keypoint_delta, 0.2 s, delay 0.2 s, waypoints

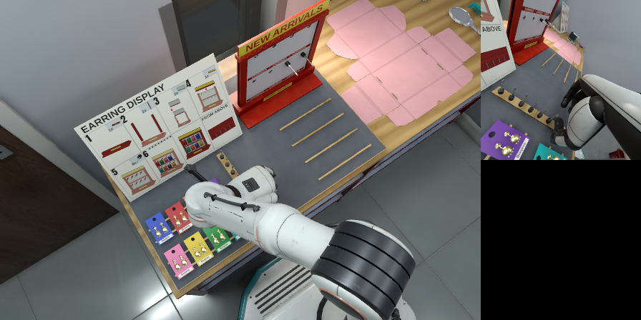R 38 1020 292, 5 100 3, 83 -6 56, 16, tips 24 40 154, 24 94 156, 9 62 105, -14 58 94, -30 55 84. Base. Camera 1096, 0 93 36, 100 0 0

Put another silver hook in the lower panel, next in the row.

R501548500502499505493500499t500502500i500493500m500500500r500500498l500500500 B500500500
